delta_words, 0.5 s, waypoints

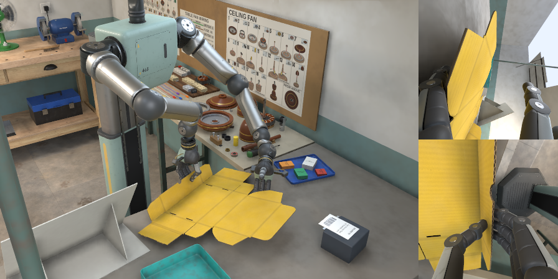R -85 976 1435, 1 100 -2, -85 2 53, 0, tips 0 -9 144, 23 8 147, 0 7 147, -23 5 146. L 193 941 1295, -21 16 -96, -3 -99 -16, 126, tips 0 75 145, 23 -74 147, 0 -74 147, -23 -74 146. Base. Camera 1834, 0 48 87, 100 0 0

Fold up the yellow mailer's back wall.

R right 4 down 12 away 1 tipnear 3 tipright 6 open 5t500496500i500504500m500505500r500505500 L right 0i500501500m500500500r500501500 B500500500
